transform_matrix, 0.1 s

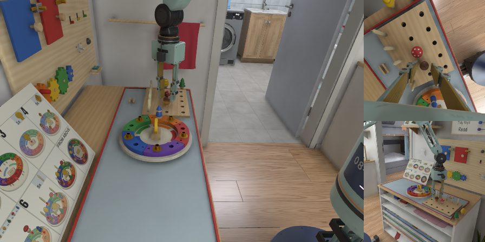R 659 -564 82, 0 0 -100, -82 57 1, 48. Base. Camera 669 435 557, -7 -85 -52, -100 5 6
matrix: -0.570 -0.821 -0.004 0.659 -0.821 0.570 0.003 -0.564 0.000 0.005 -1.000 0.082; gripper: 0.048
base: 0.000 0.000 0.000

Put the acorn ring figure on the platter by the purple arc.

matrix: -0.570 -0.821 0.002 0.659 -0.821 0.570 -0.002 -0.564 0.001 -0.003 -1.000 0.070; gripper: 0.028
